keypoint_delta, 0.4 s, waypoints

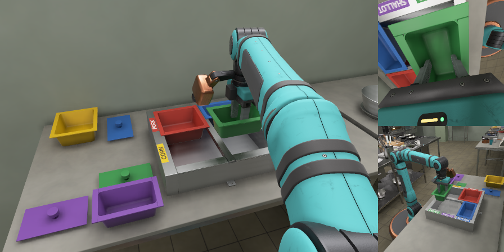R 146 413 635, -1 100 0, 28 1 -96, 49. Camera 585, -1 57 82, 100 1 0

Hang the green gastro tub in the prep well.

R541528496500500509506500489
